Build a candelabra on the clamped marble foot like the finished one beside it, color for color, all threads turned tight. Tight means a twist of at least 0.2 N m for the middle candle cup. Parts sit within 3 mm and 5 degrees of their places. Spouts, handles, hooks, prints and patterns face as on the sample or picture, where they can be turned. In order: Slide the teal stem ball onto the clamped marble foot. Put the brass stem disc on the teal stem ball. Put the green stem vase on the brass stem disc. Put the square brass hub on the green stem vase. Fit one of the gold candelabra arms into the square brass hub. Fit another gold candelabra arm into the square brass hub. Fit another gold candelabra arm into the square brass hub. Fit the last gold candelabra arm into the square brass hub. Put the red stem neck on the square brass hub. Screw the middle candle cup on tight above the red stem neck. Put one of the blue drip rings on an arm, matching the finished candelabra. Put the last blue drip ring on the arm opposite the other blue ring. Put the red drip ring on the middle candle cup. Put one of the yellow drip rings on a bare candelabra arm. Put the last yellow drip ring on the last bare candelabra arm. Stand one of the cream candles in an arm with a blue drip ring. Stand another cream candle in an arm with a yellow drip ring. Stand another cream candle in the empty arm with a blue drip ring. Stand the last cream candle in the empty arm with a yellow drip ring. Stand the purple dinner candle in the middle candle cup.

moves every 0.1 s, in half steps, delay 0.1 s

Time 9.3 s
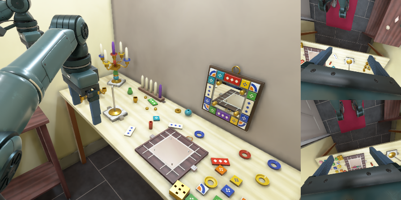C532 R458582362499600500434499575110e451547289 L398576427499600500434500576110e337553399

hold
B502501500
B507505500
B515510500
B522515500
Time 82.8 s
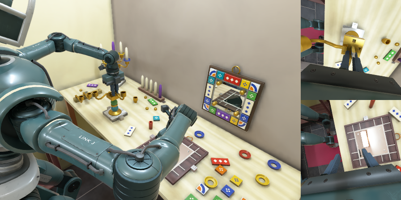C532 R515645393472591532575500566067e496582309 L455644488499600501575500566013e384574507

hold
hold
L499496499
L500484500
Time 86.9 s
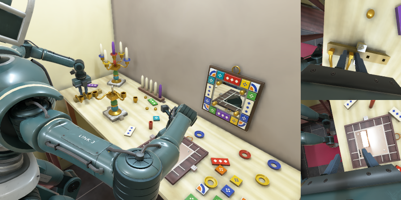C532 R515645393472591532575500566067e496581309 L392674539495600505575501566016e333585510

hold
hold
hold
hold
L500486500
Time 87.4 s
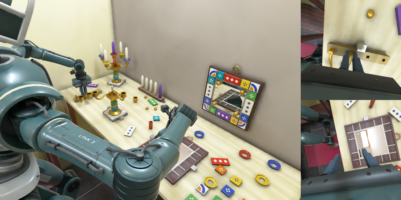C532 R515645393472591532575500566067e496581309 L392674539495600505576501566011e333585510

L501468499
L504446499500498500500
L509430495500496500500
L523414484499482499500
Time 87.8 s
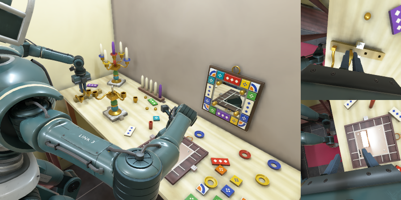C532 R515645393472591532575500566067e496581309 L393664538495600505575501567011e330582509

Re501500499 L539406472499466499500e511472503
L558408460499448499500e529468508
L571416451499434499500e549472512
L582428444497426497500e560474512
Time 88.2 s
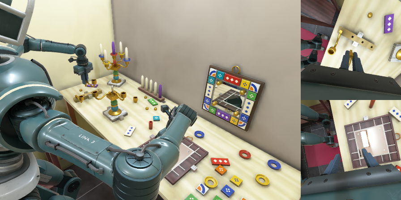C532 R515645393472591532575500566067e496581309 L404645531494600503546500589011e336576511

L584436441497424497500
L589444440499426496500
L590452439500424497500
L592458437500424497500e581476499
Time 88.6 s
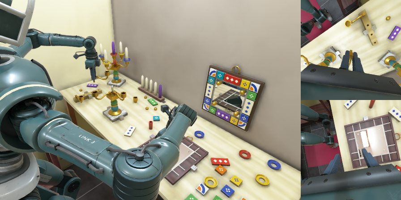C532 R515645393472591532575500566067e496581309 L423632518495600500490500600011e352571513

L595464435500426497500e584476494
L596472436502430496500e587480488
L595482437502438496500e587482482
L587496441500458497500e579490479
